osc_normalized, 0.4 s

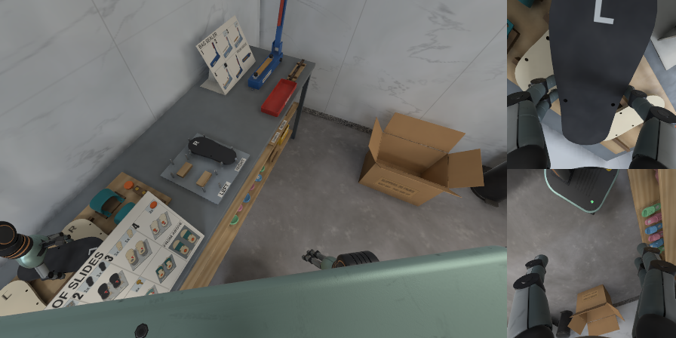R 165 -237 927, 6 0 -100, 85 53 5, 126, tips 0 -75 146, 12 74 147, -12 74 147. L 322 597 914, -1 1 -100, -98 -19 1, 93, tips 0 56 145, 12 -55 147, -12 -55 147. Base. Camera 120 -7 1649, 54 -7 -84, -13 -99 0

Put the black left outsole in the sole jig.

[0.000, 0.000, 0.000, 0.000, 0.000, 0.000, -1.00, 0.000, 0.000, 0.000, 0.000, 0.000, 0.000, 0.000, 0.000, 0.000, 0.007, -0.020, 0.001, -0.001, 0.002, 0.056, -0.24, 0.000, 0.000, 0.000, 0.000, 0.000, 0.000, 0.000, 0.000, 0.000, 0.000, 0.000, 0.000]
